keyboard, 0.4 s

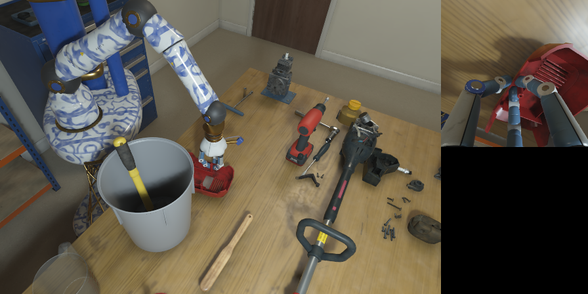R -4 814 658, 0 100 2, -36 2 -93, 8, tips 0 -14 146, 7 5 147, -12 6 147. Camera 850, 2 74 68, 100 -3 0

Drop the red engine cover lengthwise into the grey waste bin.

> z26 thumb 0 29 -19 index -33 -20 -33 middle 35 -19 -32
